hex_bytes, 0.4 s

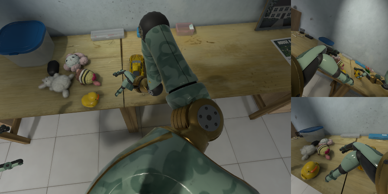R -125 540 339, -79 61 -10, -15 -2 99, 81, tips 13 -11 103, 18 89 104, 3 90 106. L -319 360 57, 73 26 64, 65 3 -76, 81, tips 12 11 103, 17 -89 104, 4 -89 105. Camera 1397, 0 89 46, 100 0 0

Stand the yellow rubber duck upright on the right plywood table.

99F769AE195778572F0008008008008008008008008008007FB8027F3800800800000800800800800800800800800800
